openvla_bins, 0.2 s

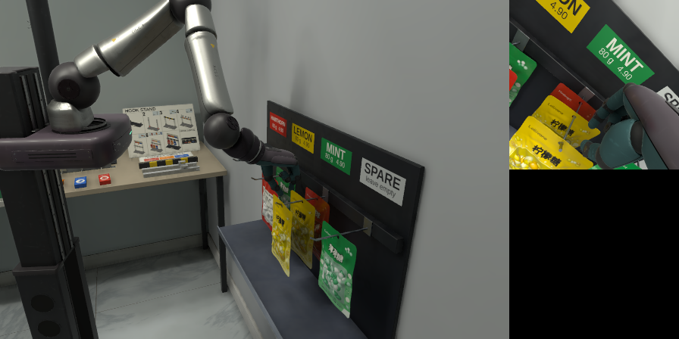R 77 46 905, 27 86 43, 86 -41 30, 8, tips 15 31 124, 16 63 126, 6 44 75, -10 41 66, -21 39 59. Camera 1522, 0 -93 -36

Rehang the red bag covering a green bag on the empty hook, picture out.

125 125 136 121 106 110 21 128 128 128 128 128 128 128 128 128 128 128 128 128 128 128
